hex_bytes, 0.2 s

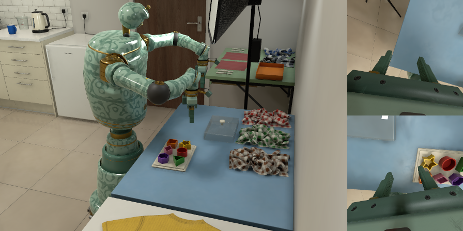R 72 720 1497, -1 100 0, 2 0 -100, 60. L 163 703 1935, 2 100 0, -19 0 -98, 61. Base. Camera 1638, -1 43 90, 100 2 0

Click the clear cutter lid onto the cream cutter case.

80080080080080080075680080080080080080072B8228707CF
